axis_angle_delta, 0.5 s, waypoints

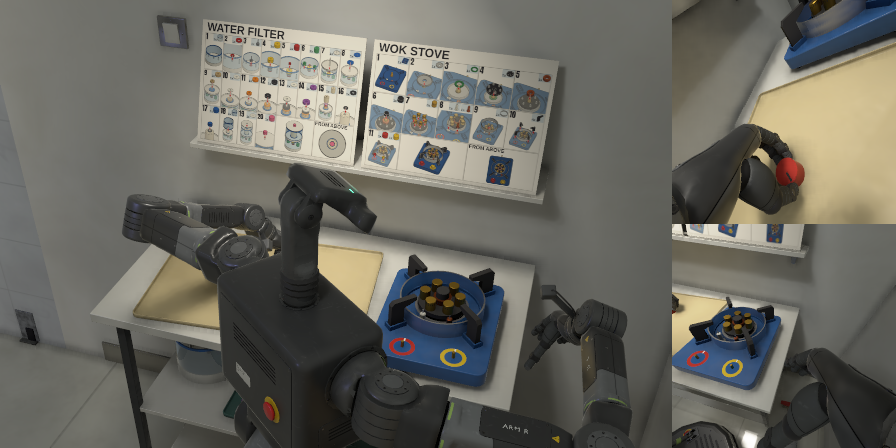R 477 -136 201, -35 36 -87, 83 55 -11, 96, tips 15 -12 123, 21 106 124, 4 106 125, -13 107 122, -28 104 102. L 316 553 28, 0 0 -100, -98 22 0, 29, tips 15 -24 124, 25 -68 125, 6 -68 125, -10 -41 61, -21 -40 55. Base. Camera -543 -887 1309, 48 68 -56, 82 -57 0

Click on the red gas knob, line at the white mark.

right position: 0.0 0.0 0.0
left position: 0.1 -0.4 1.7; rotation: -0.05 0.00 -1.00 1.6; gripper: 1.4; thumb: 0.5 -3.6 -1.3; index: -0.3 1.9 -0.6; middle: 0.0 1.6 -0.6; ring: 0.0 -0.1 -0.4; little: 0.0 -0.1 -0.3
base: 0.0 0.0 0.0
